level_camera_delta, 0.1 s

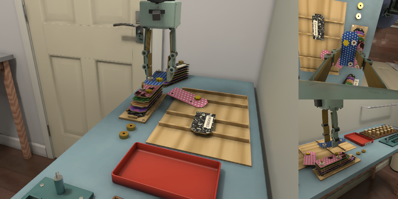R 38 249 793, 0 100 0, -94 0 35, 64. Camera 1302, 0 41 91, 100 -1 0

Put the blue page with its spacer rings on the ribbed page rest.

R521500454499500500499
